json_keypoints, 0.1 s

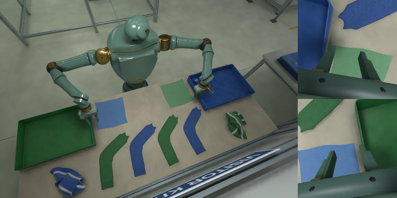R 449 -431 143, 42 0 -91, 0 -100 0, 50. L 502 401 145, 17 0 -98, 0 -100 0, 50. Base. Camera 850 -190 1094, -42 19 -89, 33 94 4
{"right": {"points": [399.3, -431.7, 252.2, 449.3, -396.3, 143.2, 449.5, -466.6, 143.1]}, "left": {"points": [481.7, 401.9, 263.1, 502.5, 366.3, 145.0, 502.3, 436.5, 144.7]}, "base": [0.0, 0.0, 0.000]}

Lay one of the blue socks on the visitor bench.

{"right": {"points": [399.7, -431.8, 245.8, 449.7, -396.3, 136.8, 449.9, -466.6, 136.7]}, "left": {"points": [482.1, 401.9, 257.6, 502.9, 366.3, 139.6, 502.7, 436.5, 139.3]}, "base": [0.2, 0.0, 0.000]}
